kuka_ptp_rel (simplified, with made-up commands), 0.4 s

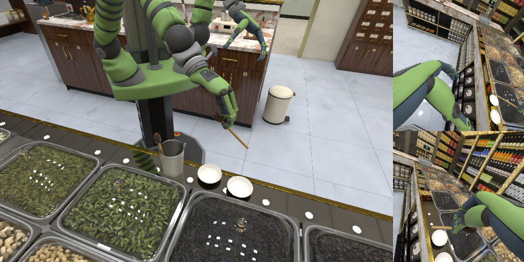R joints -45 40 -37 95 30 1 -17, 766 -27 220, 30 17 -94, 95 8 32, 0, tips 15 32 147, 22 44 143, 6 50 144. L joints 16 -12 32 135 -61 30 142, 519 190 299, 53 -51 -68, -44 -85 30, 118, tips 15 27 141, 23 -110 144, 6 -110 144. Torso joints 518. Camera 1151 -308 579, -69 34 -64, 43 90 2

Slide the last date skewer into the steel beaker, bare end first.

R: PTP_REL {A1 -10.31, A2 -1.54, A3 -12.03, A4 1.40, A5 -8.89, A6 9.39, A7 -4.06}
